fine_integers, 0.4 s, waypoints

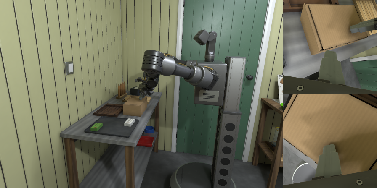R 563 -27 108, 20 40 -90, 73 -67 -14, 0. L 495 129 174, 47 -53 -71, -47 -83 31, 0. Base. Camera 148 1344 522, 28 -93 -25, -96 -29 0
56325,-2674,10814,-25790,-10886,-4979,0,49458,12932,17392,24894,-4976,8412,0,0,0,0

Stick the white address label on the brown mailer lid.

56325,-2674,10014,-25762,-11019,-4876,0,49505,12944,17325,24923,-5000,8356,6,4,0,-2
